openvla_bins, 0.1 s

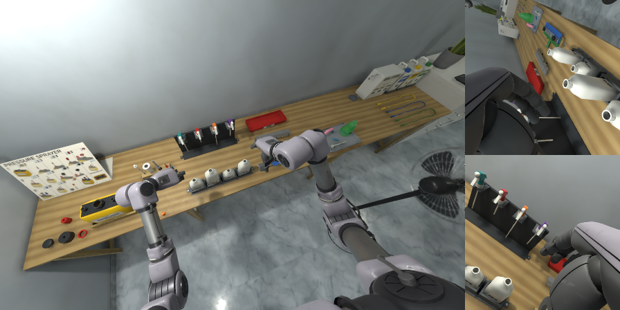R 114 10 639, 0 48 88, -35 -82 45, 96, tips 15 -12 123, 26 105 124, 5 106 125, -16 106 122, -40 102 103. L -278 107 735, -19 -5 98, -94 31 -17, 48, tips 15 -15 124, 23 -79 126, 5 -78 125, -11 -40 66, -27 -37 60. Base. Camera 1040, 0 -48 -88

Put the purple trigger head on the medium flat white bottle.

128 128 128 128 128 128 255 128 128 128 128 128 128 128 128 128 128 128 128 128 128 128 128 128 128 128 128 128 129 128 128 128 128 128 128 128 128 128 128 128 128 128 128 128 131 123 128
